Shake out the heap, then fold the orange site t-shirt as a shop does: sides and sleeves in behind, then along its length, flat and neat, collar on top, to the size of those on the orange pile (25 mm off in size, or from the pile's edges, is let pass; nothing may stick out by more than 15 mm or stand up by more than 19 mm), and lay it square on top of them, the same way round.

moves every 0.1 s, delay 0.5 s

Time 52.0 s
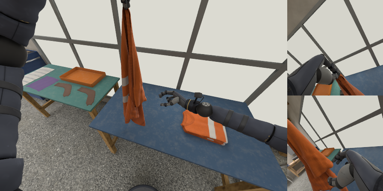C543 R526613352406534505503492600050t515514624i524579625m506579625r490540566l479539560e624583269 L485507365512590541494542410000t513458624i522456623m507446625r490457556l478458551e417525306 E504543

R485503489499516501500
R485504489499516501500
R485503489500516502500
R485503490500516502500
R485503492499516501500e473530510
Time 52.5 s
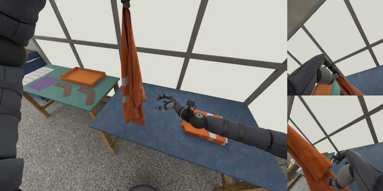C543 R520614347409532528528493596050t515514624i524579625m506579625r490540566l479539560e623586270 L485507365512590541494542410000t513458624i522456623m507446625r490457556l478458551e417525306 E504543

R483503493499517501500e468531512
R481504495499517501500e462530514
R478503497500516501500
R477504499500516502500
R477504499499516502500
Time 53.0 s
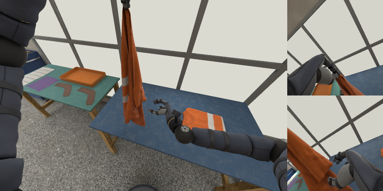C543 R512616343421530553555496584050t515514624i524579625m506579625r490540566l479539560e612598275 L485507365512590541494542410000t513458624i522456623m507446625r490457556l478458551e417525306 E504543

R478504500499516501500e448525504
R480503500499515501500
R484503500499512501500
R489502500500508501500
R495500500
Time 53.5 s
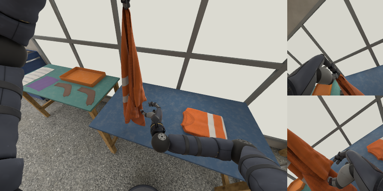C543 R500618342442529576579499561050t515514624i524579625m506579625r490540566l479539560e589613282 L485507365512590541494542410000t513458624i522456623m507446625r490457556l478458551e417525306 E504543

R500500500500501500500
hold
hold
hold
hold
